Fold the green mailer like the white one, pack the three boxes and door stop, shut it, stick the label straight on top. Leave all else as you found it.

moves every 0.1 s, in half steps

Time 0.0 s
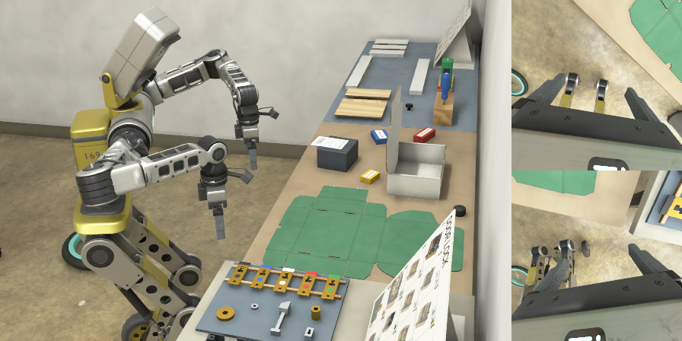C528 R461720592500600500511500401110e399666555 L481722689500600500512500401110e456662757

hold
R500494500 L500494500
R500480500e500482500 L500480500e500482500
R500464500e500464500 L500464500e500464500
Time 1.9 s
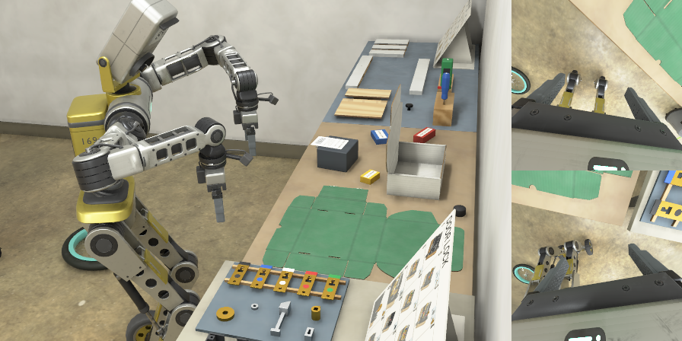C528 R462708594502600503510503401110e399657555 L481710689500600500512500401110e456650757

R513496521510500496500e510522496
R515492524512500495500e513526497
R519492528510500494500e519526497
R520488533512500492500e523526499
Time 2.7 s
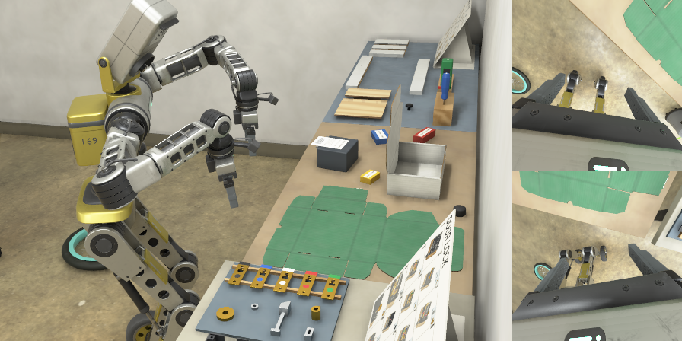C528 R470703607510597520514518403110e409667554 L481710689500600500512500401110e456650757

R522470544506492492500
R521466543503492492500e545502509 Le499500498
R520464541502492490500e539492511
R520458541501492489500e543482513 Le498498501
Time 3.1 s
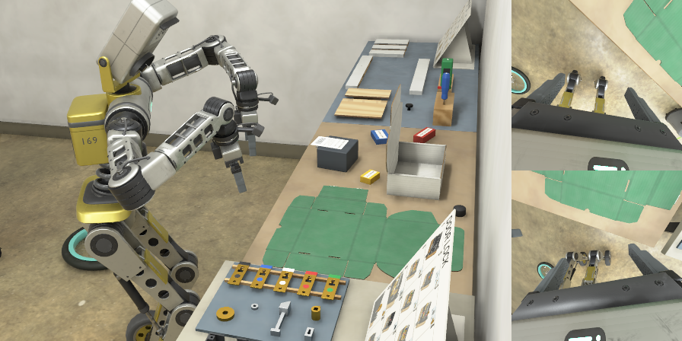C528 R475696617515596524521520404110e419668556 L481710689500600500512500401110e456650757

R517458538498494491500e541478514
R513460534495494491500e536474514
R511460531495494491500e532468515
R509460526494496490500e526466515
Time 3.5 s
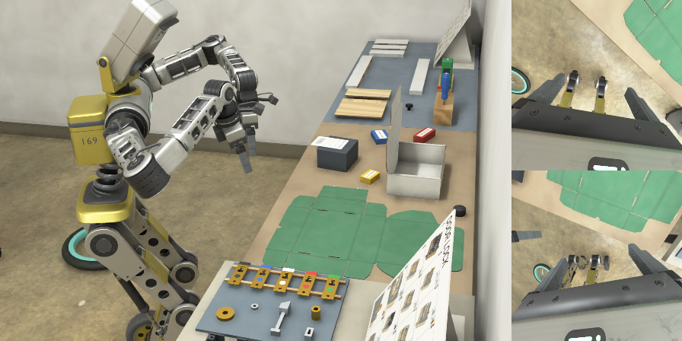C528 R478687624521595521527516405110e427662559 L481710689500600500511500401110e456649757

R508462522492498491500e519462513
R506464519492498491500e517464514
R505466515492498491500e513468512
R504470510492500491500e508468512
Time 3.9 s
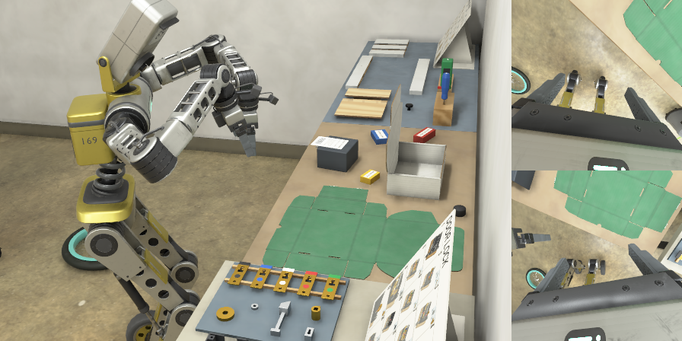C528 R479679628527595516529508405110e431654562 L481710689500600500512500401110e456649757

R501474507493502492500e504472510
R500476506493502495500e502474509
R501482504493500495500e502476509
R501486504496500495500e500482506
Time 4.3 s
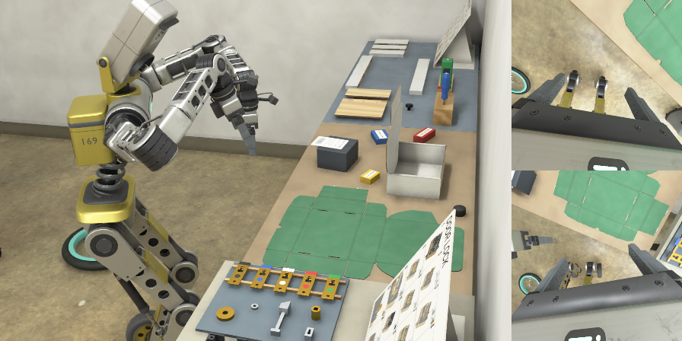C528 R480674630532594511529501404110e432648564 L481710689500600500511500401110e456649757

R500492503
R500496500
hold
hold
hold
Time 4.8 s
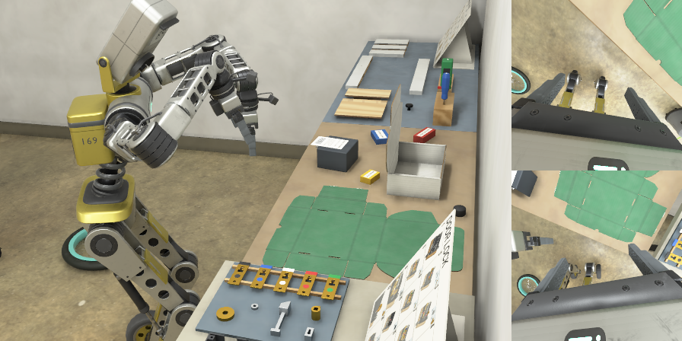C528 R480672630533594510528500404110e432647565 L481710689500600500511500401110e456649757

L491476542502496493496
L480452584502490487493
L474440602503488485500
L474442599504488486496
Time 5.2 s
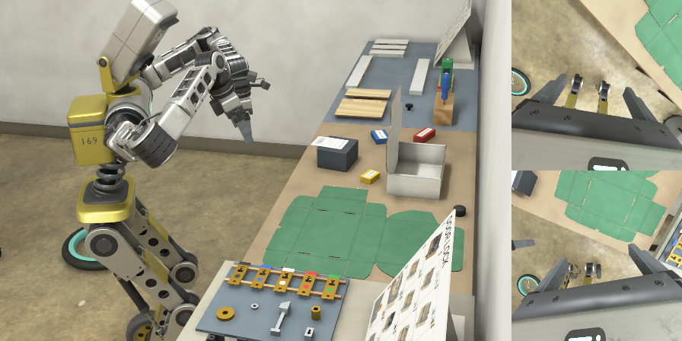C528 R480672630533594510529500404110e432647565 L478702704508600501517500401103e449644771

L476444598505488488500
L476442598504490486496
L476442600505490485500
L476442600507488486497
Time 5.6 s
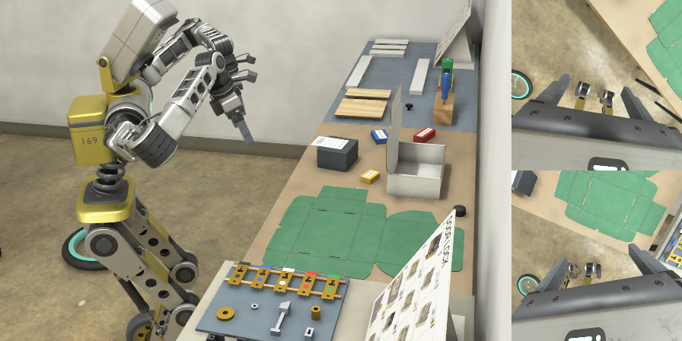C528 R480672630533594510529501404110e431647565 L473691723518598504524500403095e434641788

L477442599505488488500e419498562
L477442599504488486496e415504558
L476442600505488485500e417512551
L476446592505490488500
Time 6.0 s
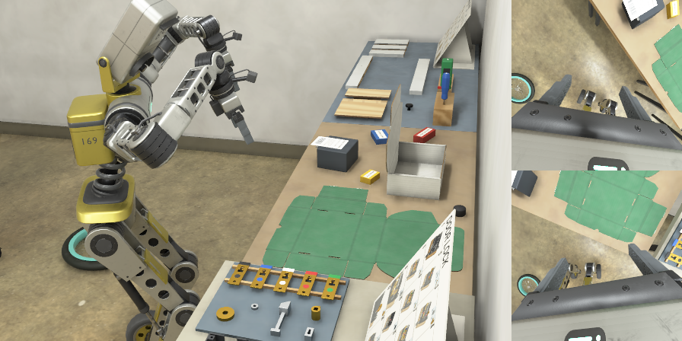C528 R480672630533594510529501404110e431647565 L467677747529595510534500406088e416643801

L486466557503494492500
L496488520
hold
hold
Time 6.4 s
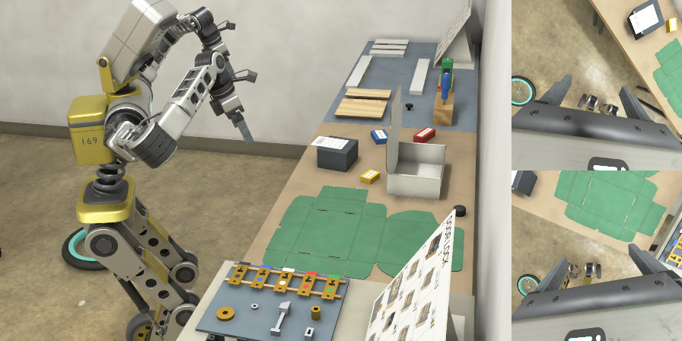C528 R480672630533594510528501404110e432647565 L465672754532594512536499407088e410644804

B500500499
B504500491
B511500477
B519499462
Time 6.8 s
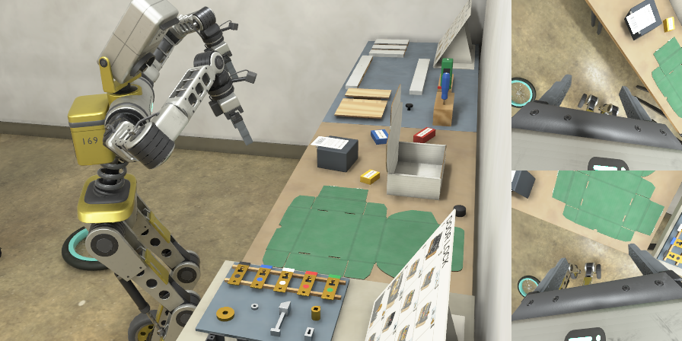C528 R480672627533594509525500403110e430647563 L469672752533594511533500406088e416644804

L506502498 B525499448
R500502497 B530499438
B533498433
B533498432
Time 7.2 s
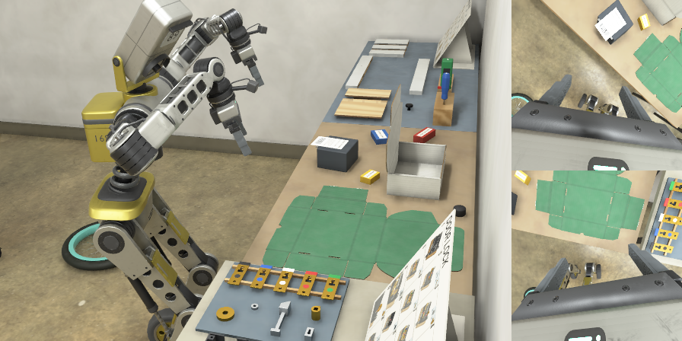C528 R481672613534594504510500401110e420648557 L490672738534594506519500402088e450644795

B531498435
B527498442
B522499453
B515499468
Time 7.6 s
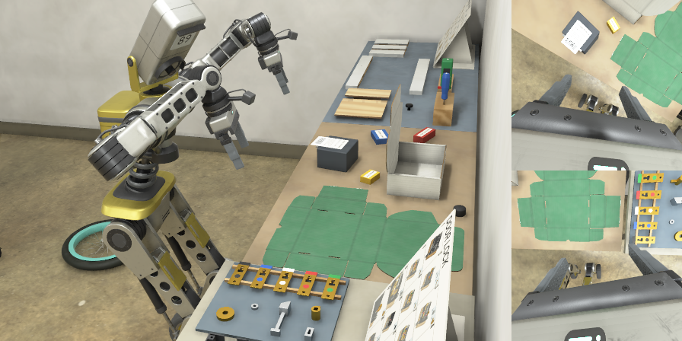C528 R479673595534594498491501400110e409648552 L512672716534594500500500400088e481644782

R500498503 B508500484
R500498503 L495498504 B507500495
B517500499
B533500498
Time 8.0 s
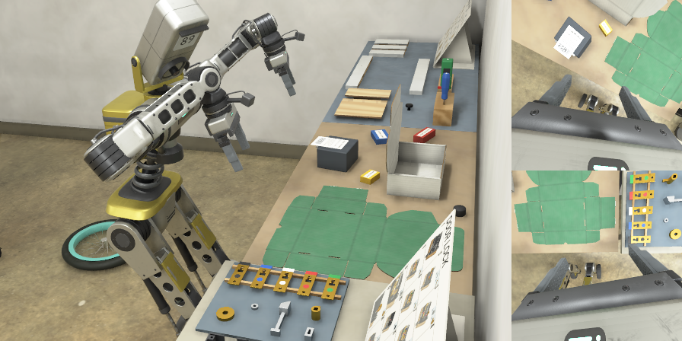C528 R480672591534594496487500401110e411647550 L518672710535594498495500400088e489644778

L507504496 B546500496
B551500495
B547500496
B536500497
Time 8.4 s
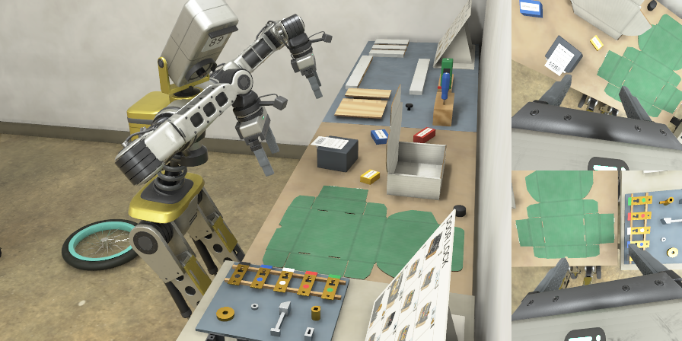C528 R500673583534594496486500401110e429647544 L539673702534594498494500400088e510644771

B520500498
hold
R494498502499500498500
hold
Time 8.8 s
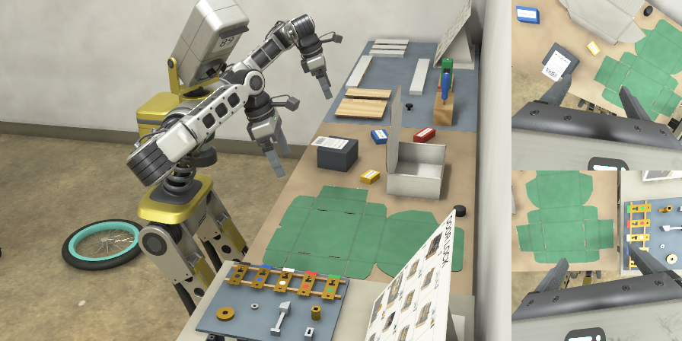C528 R505673581534594495485500401110e433647543 L544672700534594498494500400088e515644769

hold
hold
hold
R488538523507530505478 L512524465498484507500
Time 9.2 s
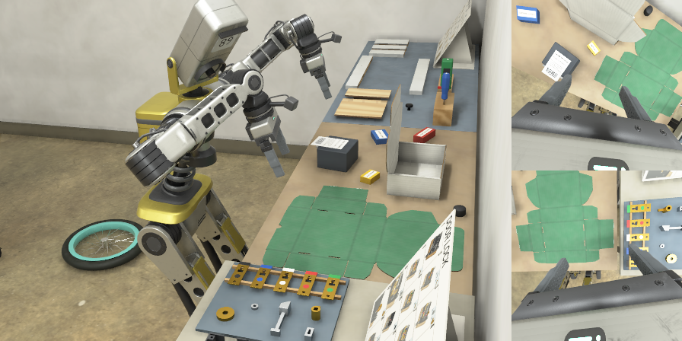C528 R504672582534594495485500401110e433647543 L544672700534594498494500400088e515644769

R478578548512560511460 L526550430495468512503
R476594558515572514460 L532560414495462515500
R474592559516572513460e543486510 L532558417493460514500
R472590559516572513460e549486513 L529558417493460514500
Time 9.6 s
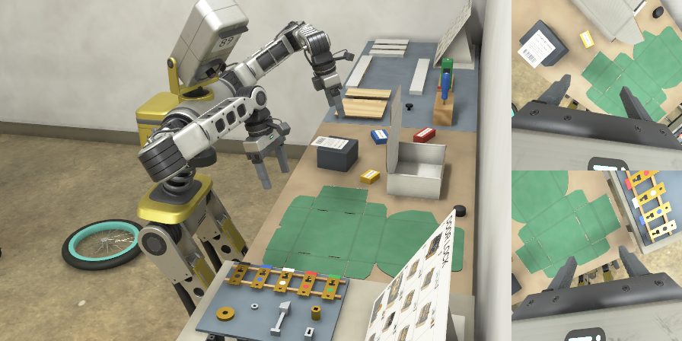C528 R500689592524597491445505416077e441645544 L549682686526597502517498401091e526642753

R472590559517574514460e556490515 L529558417493462514500
R474590559517574514460e564502516 L530558416493462514500
R474590562516572513467e568508518 L530558416492462515500
R477590562513570512500e574514521 L530558416492462515500
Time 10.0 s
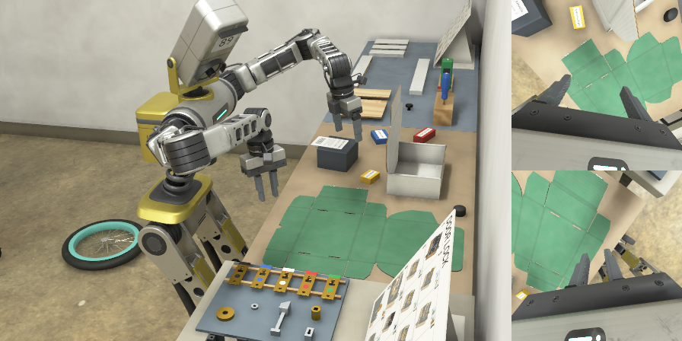C528 R493711607507600494407505464013e455645547 L556697665512599503548497412091e534645734

R481588564513568512487e577520528 L530558416493462514500
R491586566510560512500e584526536 L529562417494462511500
R502584567506552510500e590534546 L526566420495462510500
R509584569504548510500e590544552 L522572425495462507500
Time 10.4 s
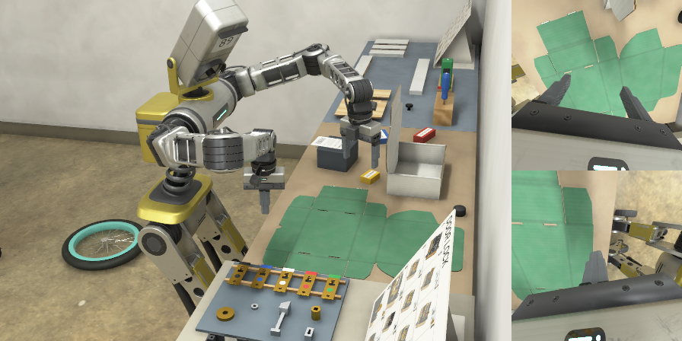C528 R491731621496600500400496509000e474651556 L562711647502600502571500430091e538652715

R512582566502542509500e581550554 L519578428495464504500
R510578545502528506500e555552542 L516582433497464500500
R506568522503514503500e531546526 L513586436499464498497
R502540509502506499500 L513586436499466498500
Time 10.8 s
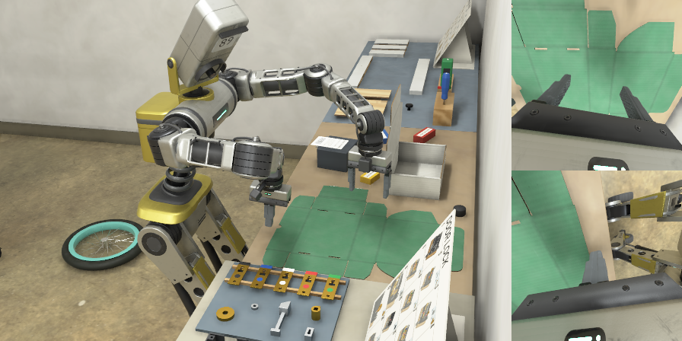C528 R493748631491600503405491530000e487661566 L566729633499600501588501452090e537663698

R501512502 L513586441499468498500
R500500500500500500500 L510588460499476498500
R502498499 L507584478499486498500
L505562490
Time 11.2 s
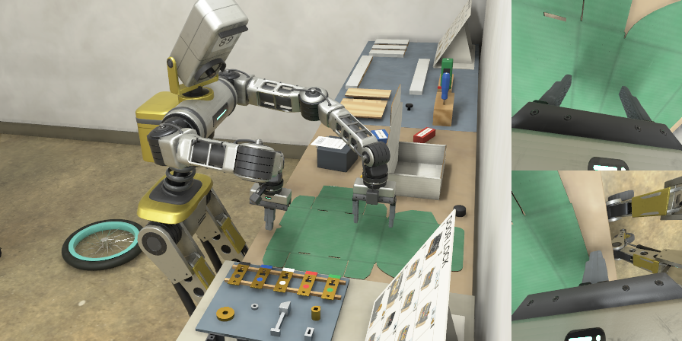C528 R493749631492600503405491531000e488662566 L567747623500600500595500468088e531676683

L502536496
L500526500
L500524500
L501522502
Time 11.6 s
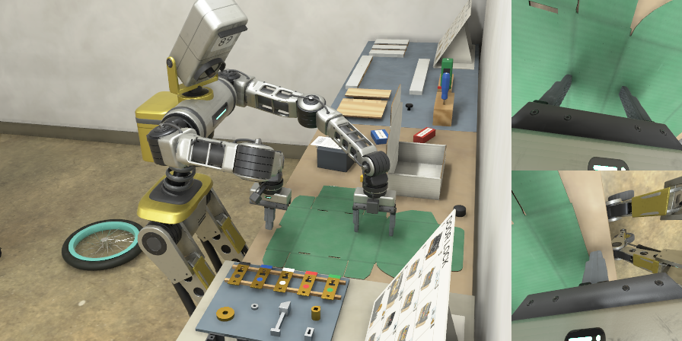C528 R493749631492600503405491531000e487662566 L567752623500600500595500468088e529680681

hold
hold
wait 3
R503500497
hold
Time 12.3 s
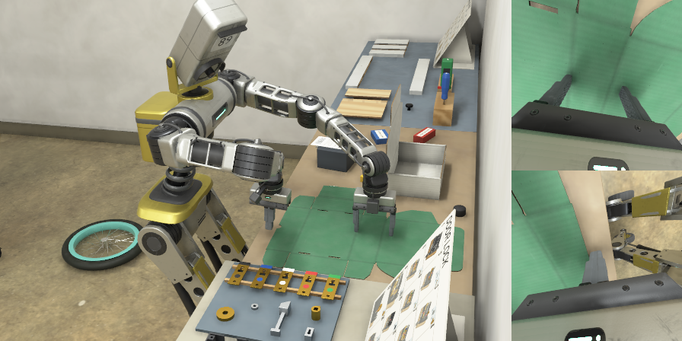C528 R493749631492600503405491531000e487662566 L567752623500600500595500468088e529680681

hold
hold
R503508500
R504516502
R504520502
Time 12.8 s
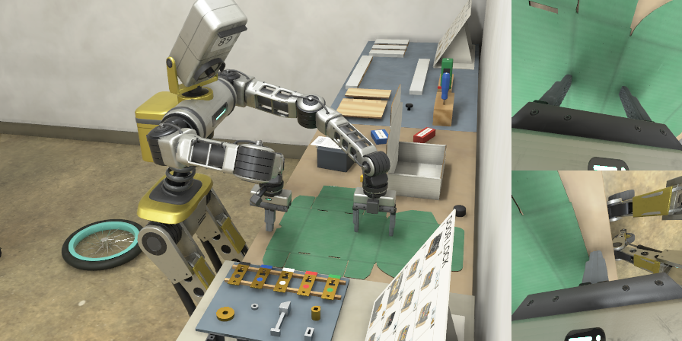C528 R493751632492600503405491531000e488663566 L567752623500600500595500468088e529680681

R506518500
R512512495
R518502493
R518490493502502499500
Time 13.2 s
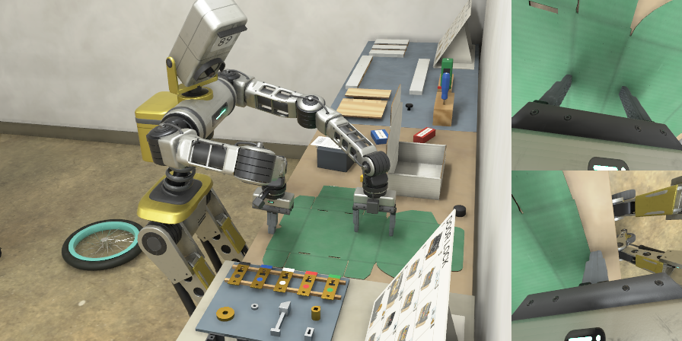C528 R494752631491600503405491531000e488665566 L568752623500600500595500469088e529680681

R512476495500502497500
R513468497496500490500
R516468497493500480500
R520470496491500471500
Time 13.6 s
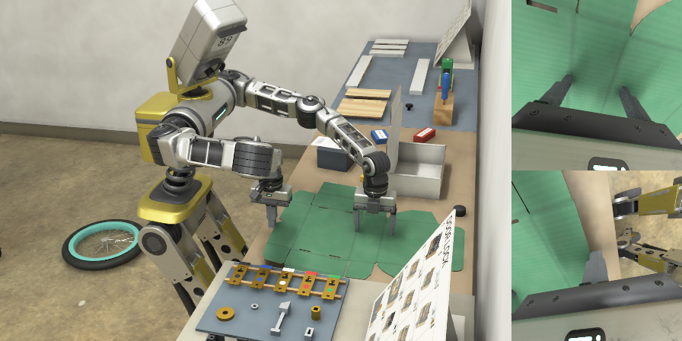C528 R495746631500600500405500532000e487661566 L568752623500600500595500469088e529680681

R523474493490500467500
R528476492489500462500
R535476491488502465500e510474521
R546478489492502475500e502476509
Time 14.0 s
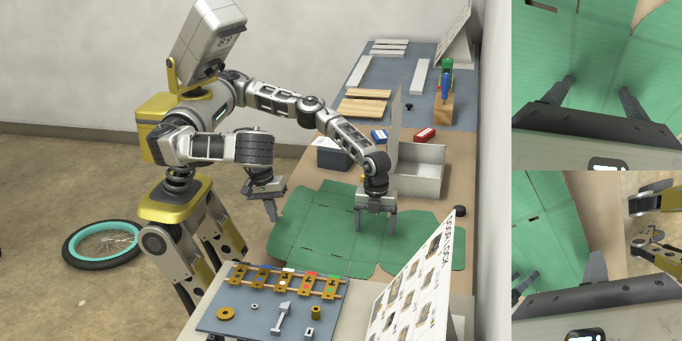C528 R497741629521597492408523531000e489656569 L568752623500600500595500469086e529680681

R556486486498500489500e490482495
R561494485502500506500e485490486
R556500486508500522500e484498482
R558506484511502528500
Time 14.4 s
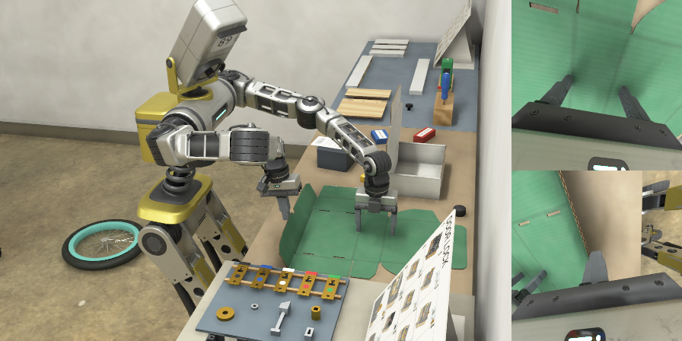C528 R507739627511599496406512531000e486653567 L569752623500600500595500469086e529680681

R552510484511502528500
R554512483507500518500
R557520480504500507500
R552534481
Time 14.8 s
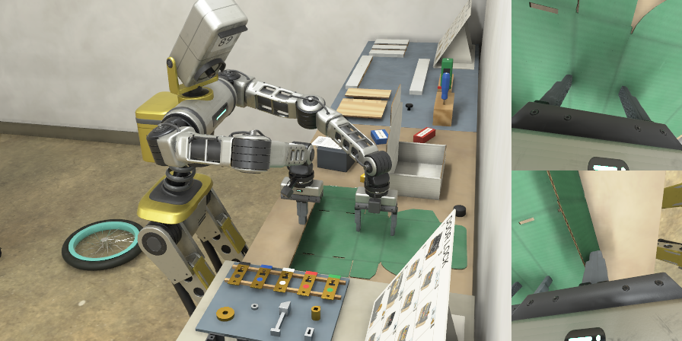C528 R517741624500600500405500532000e486657566 L569752623500600500595500469086e529680681

R544544483
R525534489
R506516495
R486494502
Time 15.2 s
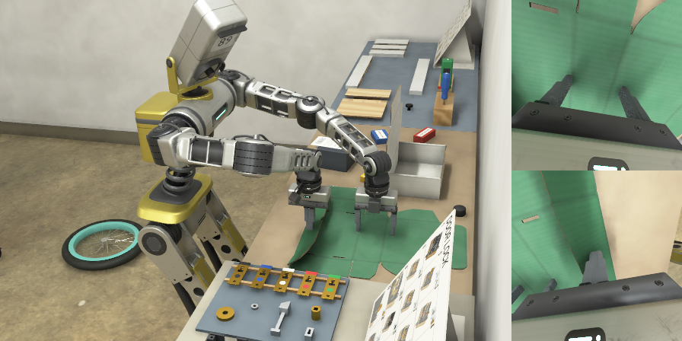C528 R522745622500600500405500532000e488660566 L569752623500600500595500469086e529680681

R463474509
R443470517e487470491
R436476521e489472494
R440468520e489472496
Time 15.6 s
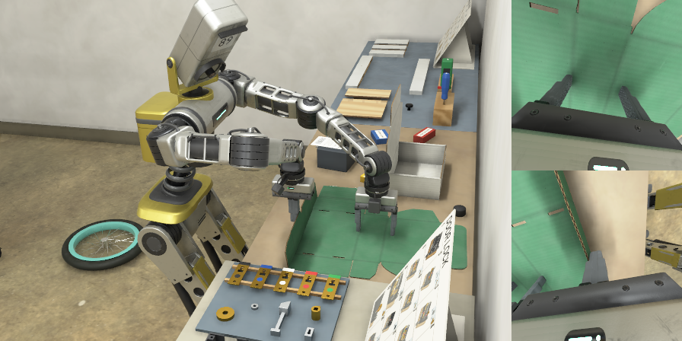C528 R509739626500600500405500532000e485655565 L569752623500600500595500469086e529680681

R452460515
R474472507
hold
R500500500
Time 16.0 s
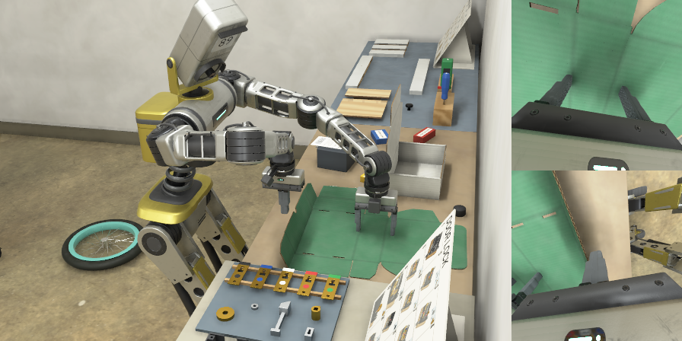C528 R505734628500600500405500532000e483651564 L569752623500600500595500469086e529680681

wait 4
R501502502
hold
hold
hold
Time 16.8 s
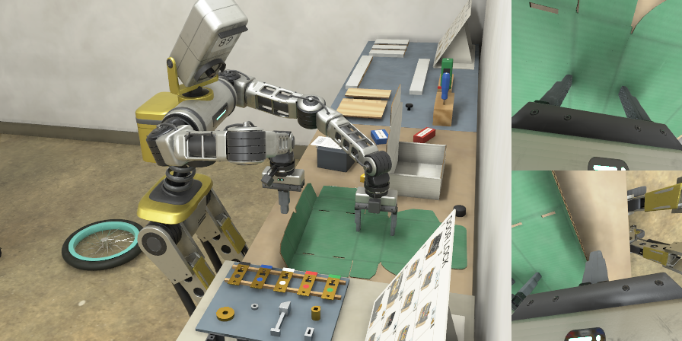C528 R504734628500600500405500532000e484651565 L569752623500600500595500469086e529680681

R503484463493498501511 L483490517503500500497
R507466428483496502519 L473458539504498499491
R503468418476498497500 L476426555505496496500
R496486422472500489508 L471416562506496498490
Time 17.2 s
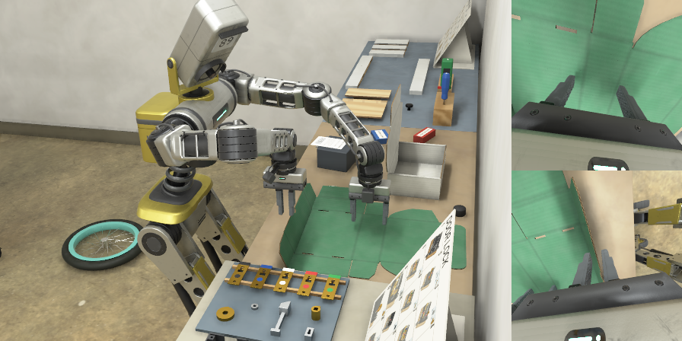C528 R505729616501599489405504530019e478647561 L564744630501600503595500470077e536672693

R491498426470504484500e479476494 L465424570510496496500e519426574
R489504430469506482507 L457438582513498497488
R488504434467506481500 L449454591516500497500
R488504434469504479504 L446468597520500496490
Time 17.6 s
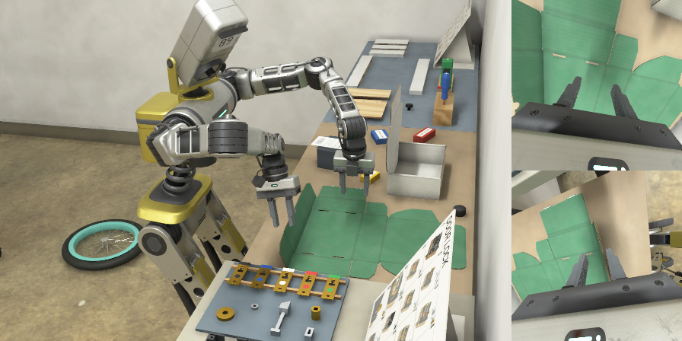C528 R503729600513593466408523530034e474643559 L555730647504599511596499471055e539658709

R489516441474504483500e498514491 L442476595519498491500
R492536454480504489500e508548485 L439480592518498487496
R495552473486502493500e514574483 L437490581516498478500
R498560489e514578488 L437500562511496470500
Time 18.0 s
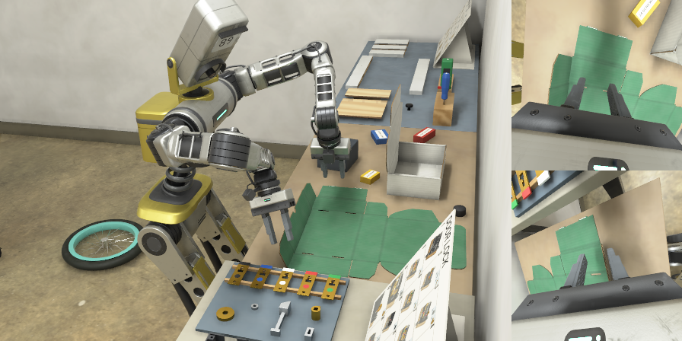C528 R501736590520585452411537528038e475652556 L542727666515596523596492472041e537649721

R499546498499500498500e510550494 L439506545507496465500
R500522500 L442512534507496465497
L451524526507498468500
L462540520503498473500
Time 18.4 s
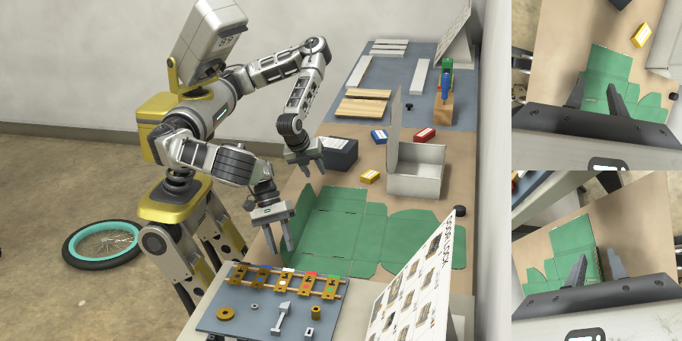C528 R501742590521585451412538527038e476659555 L531729674536589528592471473038e536646715

L475554514501498483500
L490562506
L498548501
L500522500
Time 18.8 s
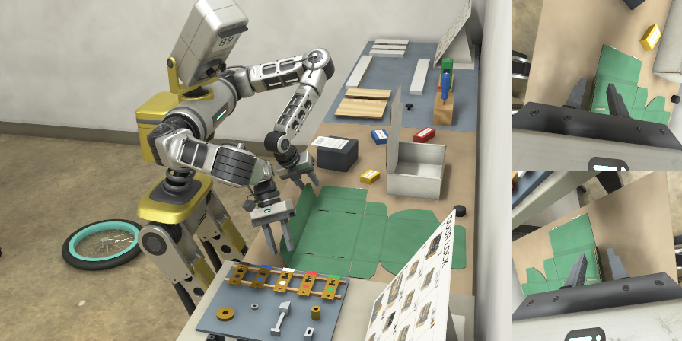C528 R501742590521585452411538527038e476659555 L527741676545584529589462473038e538653707

hold
hold
R497498500500500500462 L497500500500500500462
R494498500 L496500498500498500500
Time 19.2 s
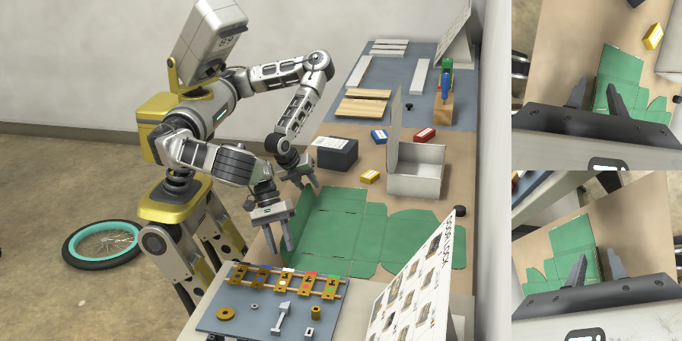C528 R501742590521585452411538527034e476659555 L527742676545585529589462473024e538654707

hold
hold
R500500500 L500500500
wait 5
R498500501
hold
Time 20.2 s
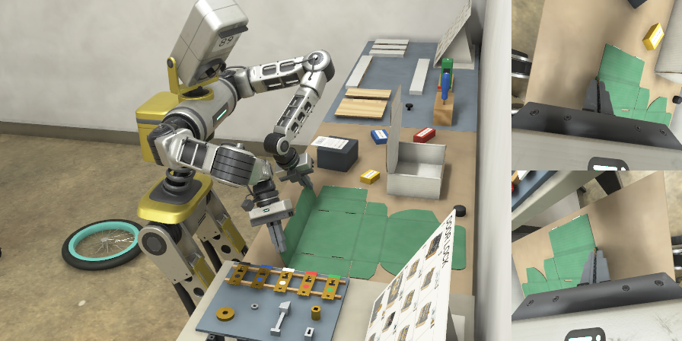C528 R500742590521585452412538528002e476659555 L526742676545585529589462474002e538654706

hold
hold
B495500500
B483500500
B468500500
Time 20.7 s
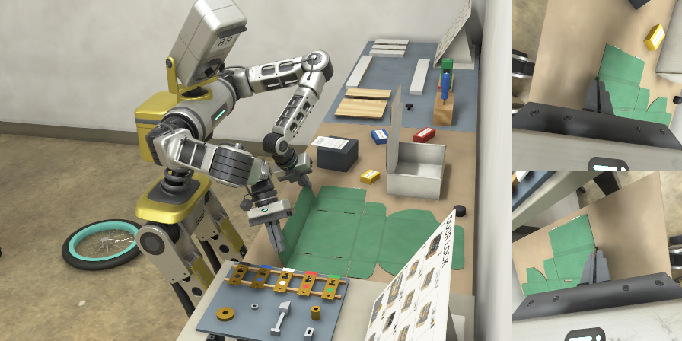C528 R498742590521585452412538528002e473659556 L524742677544585529589462474002e535654708

R494498502498500501500 B459500500
B461500500
B474500499
B490500500
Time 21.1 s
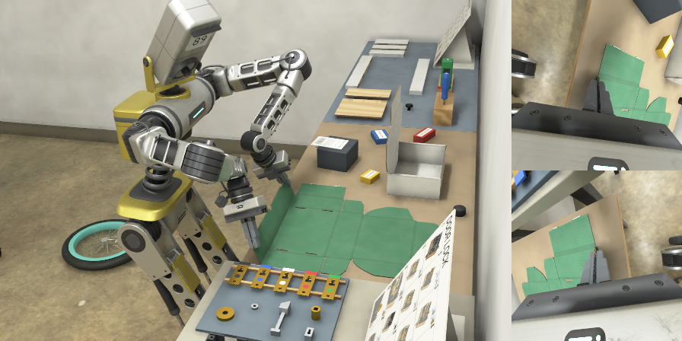C528 R483741595521585451412538527002e458659561 L509742682545585529589462474002e520654712

hold
hold
L500500500500500500500
hold
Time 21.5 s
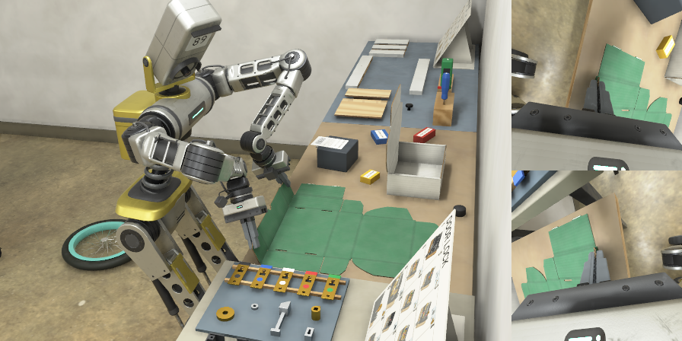C528 R483742596521585451411537528002e458659561 L509742682544585529589462474002e520654713

hold
R513496497491476502500e500504500 L512496495509524498500
R526492493481452506500e501508502 L521490490519548494500
R530490498478444506500 L524488485523556493500
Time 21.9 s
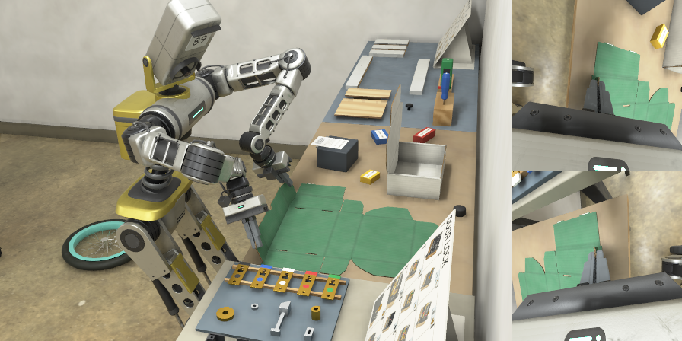C528 R485741595526583450408537515002e458659561 L511741681549583527585463462002e519652710

R530490501478444506500e501496502 L522488483522556494500
R529490506477444507500e502498499 L521490479520556493500
R528490508477444507500e500496500 L519490476520556493500
R528492511478444506500e495502497 L516490473522556494500
